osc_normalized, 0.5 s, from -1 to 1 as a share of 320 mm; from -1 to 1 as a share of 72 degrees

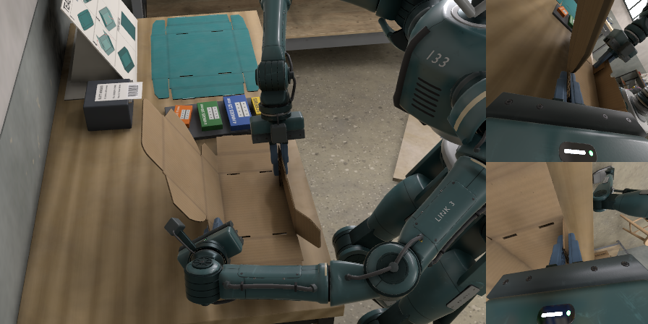R 387 -30 56, -4 30 -95, -100 5 6, 8. L 545 140 72, -16 -93 -34, -88 -2 48, 4. Base. Camera 586 1024 970, -8 -76 -64, -99 12 -2

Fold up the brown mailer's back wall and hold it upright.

[0.056, 0.002, -0.067, -0.042, -0.042, -0.001, 0.89, 0.017, 0.004, -0.053, -0.035, -0.260, -0.013, 1.00, 0.000, 0.000, 0.000]
